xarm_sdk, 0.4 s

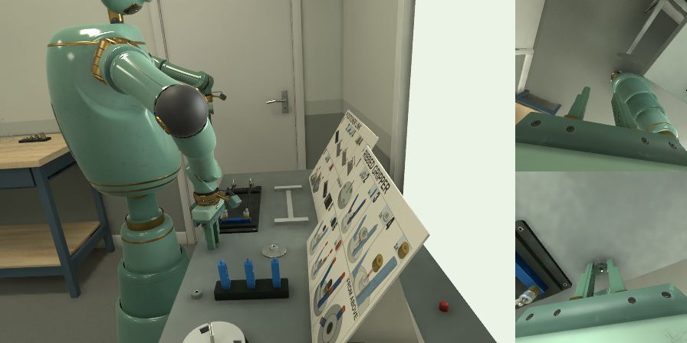R 195 -305 14, 0 -1 -100, -50 -87 1, 23. L 301 422 172, 0 0 -100, 0 -100 0, 40. Base. Camera 126 -1168 508, 22 92 -33, 96 -26 -8
right.set_servo_cartesian([194.7, -305.1, 14.1, 179.6, -0.5, -29.8])
right.set_gripper_position(175)
left.set_servo_cartesian([300.6, 421.9, 172.4, -179.9, -0.1, -0.1])
left.set_gripper_position(311)
base.move(0.0, 0.0, 0.0)

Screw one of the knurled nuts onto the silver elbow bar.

right.set_servo_cartesian([195.0, -304.3, 25.3, 179.6, -0.5, -29.8])
right.set_gripper_position(2)
left.set_servo_cartesian([300.7, 422.1, 172.3, -179.9, -0.2, -0.1])
